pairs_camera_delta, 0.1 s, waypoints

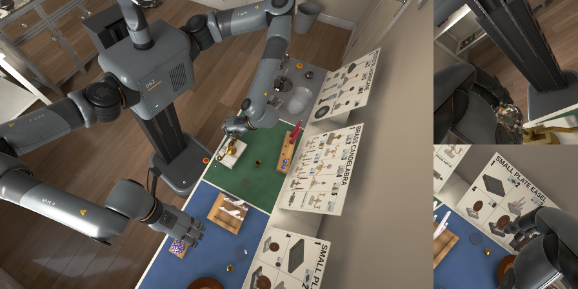R -100 236 624, 0 45 89, 89 40 -21, 96, tips 17 -13 122, 29 106 123, 6 107 125, -18 107 121. L 75 -54 902, 0 44 90, 96 25 -13, 35, tips 17 -19 124, 26 -70 124, 6 -70 124, -14 -43 56. Base. Camera 996, 0 -45 -89

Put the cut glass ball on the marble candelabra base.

R: position x=+0 y=+1 z=+1 rotation rx=+0.1 ry=+0.4 rz=+0.5 thumb thumb_x=+0 thumb_y=+0 thumb_z=+0 index index_x=+0 index_y=+0 index_z=+0 middle middle_x=+0 middle_y=+0 middle_z=+0 ring ring_x=+0 ring_y=+0 ring_z=+0 | L: position x=+0 y=+8 z=+7 rotation rx=-0.3 ry=-0.4 rz=-0.4 grip=-14 thumb thumb_x=+1 thumb_y=-12 thumb_z=-2 index index_x=-1 index_y=+6 index_z=-1 middle middle_x=+0 middle_y=+6 middle_z=-2 ring ring_x=+0 ring_y=+0 ring_z=+0 | base forward=+0 left=+0 turn_left=+0.0
